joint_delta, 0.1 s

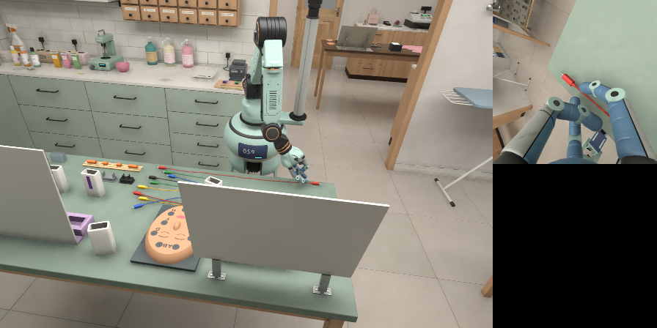R joints -14 30 133 93 37 15, 321 245 41, 2 64 -77, -1 -77 -64, 26, tips 0 29 102, 15 9 147, -15 9 146. Torso joints 284. Base. Camera 1378 95 755, -84 -8 -54, -12 99 4

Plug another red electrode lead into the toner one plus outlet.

R501507498505503493499m500499500 B500500500
